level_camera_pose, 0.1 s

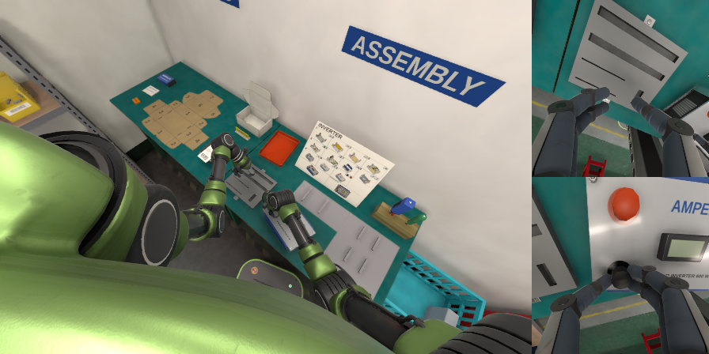R 31 925 322, 6 100 -7, 66 -9 -74, 19, tips 0 -19 145, 12 18 146, -12 16 146. L -110 866 495, 1 100 -1, 95 -1 -31, 30, tips 0 24 146, 12 -23 146, -12 -23 146. Base. Camera 1015, 0 87 49, 100 0 0
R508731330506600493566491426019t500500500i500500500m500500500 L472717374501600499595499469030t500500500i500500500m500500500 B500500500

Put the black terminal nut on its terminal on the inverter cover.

R508731331505600493555491417024t500497500i500503500m500503500 L472717374501600500595499469030t500500499
